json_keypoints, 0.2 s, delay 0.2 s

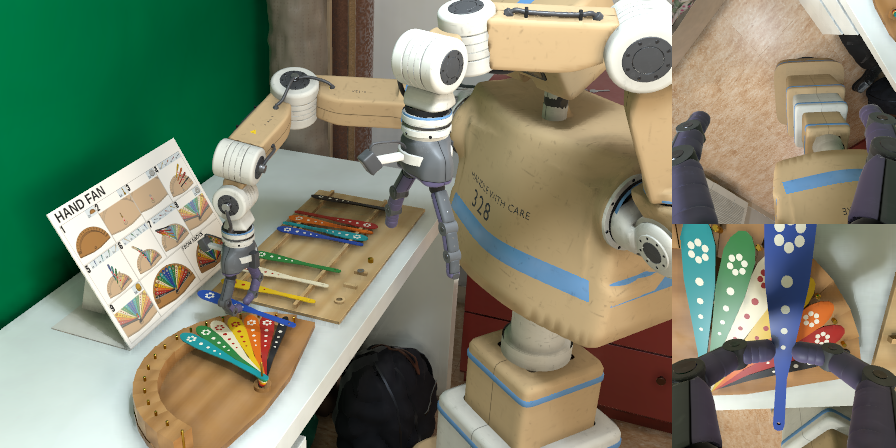R 448 -323 805, 0 0 -100, -82 -57 0, 12, tips 0 -15 130, 0 14 130. L 371 166 1169, 0 0 -100, 0 -100 0, 126, tips 0 75 146, 0 -74 147. Base. Camera 883 957 1678, -39 -80 -46, -90 45 0
{"right": {"points": [448.3, -322.9, 925.1, 461.4, -313.7, 805.1, 435.1, -332.0, 805.1], "thumb": [0.0, -14.8, 129.8], "index": [0.0, 13.8, 129.7]}, "left": {"points": [370.5, 165.3, 1289.1, 370.5, 92.6, 1168.9, 370.6, 238.7, 1169.3], "thumb": [0.0, 74.6, 146.0], "index": [0.0, -74.0, 146.6]}, "base": [0.0, 0.0, 0.000]}

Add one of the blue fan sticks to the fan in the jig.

{"right": {"points": [451.9, -319.8, 923.9, 459.6, -314.3, 803.8, 443.2, -325.7, 803.9], "thumb": [0.0, -12.2, 128.4], "index": [0.0, 9.4, 127.6]}, "left": {"points": [375.9, 169.5, 1286.9, 375.5, 96.5, 1166.9, 375.6, 242.6, 1166.8]}, "base": [47.6, 41.2, -0.001]}
